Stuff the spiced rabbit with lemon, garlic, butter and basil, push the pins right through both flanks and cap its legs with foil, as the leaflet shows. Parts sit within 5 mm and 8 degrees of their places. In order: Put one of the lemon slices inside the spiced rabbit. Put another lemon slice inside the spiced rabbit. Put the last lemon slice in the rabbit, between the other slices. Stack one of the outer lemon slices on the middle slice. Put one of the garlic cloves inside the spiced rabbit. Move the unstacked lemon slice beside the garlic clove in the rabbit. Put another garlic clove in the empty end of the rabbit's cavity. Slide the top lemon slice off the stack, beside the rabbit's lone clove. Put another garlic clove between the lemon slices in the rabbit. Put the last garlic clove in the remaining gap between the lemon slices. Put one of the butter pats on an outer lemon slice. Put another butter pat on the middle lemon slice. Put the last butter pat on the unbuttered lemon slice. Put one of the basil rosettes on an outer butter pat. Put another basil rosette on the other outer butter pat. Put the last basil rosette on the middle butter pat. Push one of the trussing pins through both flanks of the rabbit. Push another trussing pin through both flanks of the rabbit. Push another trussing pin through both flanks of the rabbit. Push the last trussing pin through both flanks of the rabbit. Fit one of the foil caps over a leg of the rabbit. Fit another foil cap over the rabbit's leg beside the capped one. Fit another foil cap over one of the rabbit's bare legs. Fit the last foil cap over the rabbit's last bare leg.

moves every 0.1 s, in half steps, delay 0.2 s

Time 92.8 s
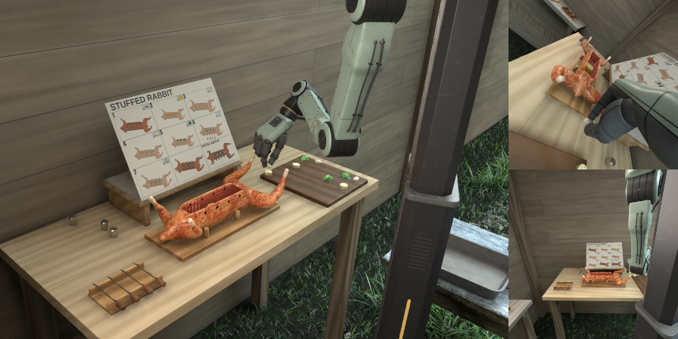C526 R517679639487599505424493435002t519540649i521570651m508552585r487548576e566633575

R438480411497490503500
R436484410497490503500
R436488410497492500500
R436490410499492499500
R438494409497494500500
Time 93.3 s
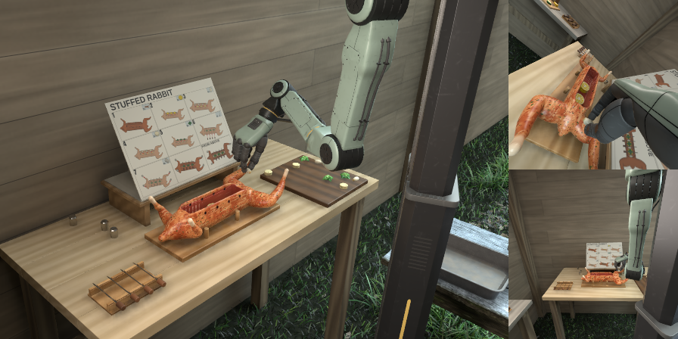C526 R500674614487599504429493429002t519540649i521570651m508552585r487548576e567635563

R438498409
R439500410
R438500411
R441502411499500504500
R442504415
